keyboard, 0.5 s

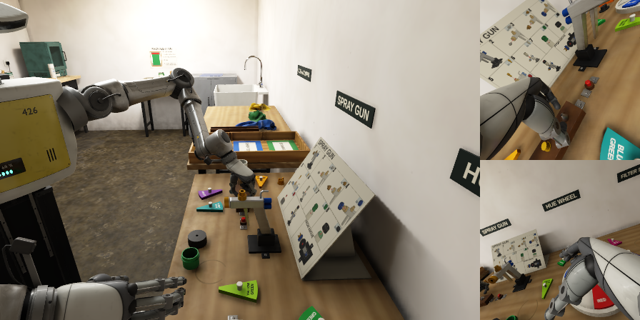R -165 396 363, 34 53 77, 94 -13 -32, 104, tips 9 -10 133, 25 112 135, 6 113 135, -11 113 131. L 6 553 906, 0 100 0, -89 0 45, 17, tips 16 -28 122, 17 -74 124, 7 -47 81, -11 -43 71. Base. Camera 596, 0 40 92, 100 1 0

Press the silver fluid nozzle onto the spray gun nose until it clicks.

L> f15
